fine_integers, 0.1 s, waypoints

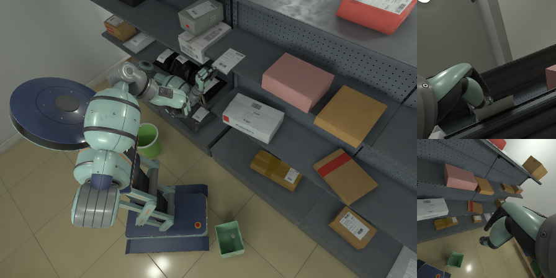R 384 -14 1481, 0 0 -100, 100 0 0, 8, tips 15 30 124, 15 63 125, 6 44 75, -10 40 67. L 493 441 1222, 83 39 41, 30 32 -90, 5, tips 15 -32 125, 16 -61 126, 6 -44 74, -10 -40 66. Camera 527 -483 2091, -8 52 -85, 99 -3 -10
38411,-1429,148065,22204,22187,-30,800,1543,3031,12424,1523,6294,12510,623,4368,7495,-1007,4031,6653,49305,44088,122167,-9480,7159,-8625,528,1520,-3218,12467,1562,-6123,12558,635,-4369,7421,-962,-4000,6631

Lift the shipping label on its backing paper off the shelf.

38417,-1385,148130,22202,22189,-23,737,1529,2956,12412,1497,6350,12514,615,4277,7423,-1007,4029,6621,49508,44330,120708,-7780,6528,-8678,468,1529,-3234,12491,1589,-6131,12553,630,-4282,7425,-1032,-4004,6578
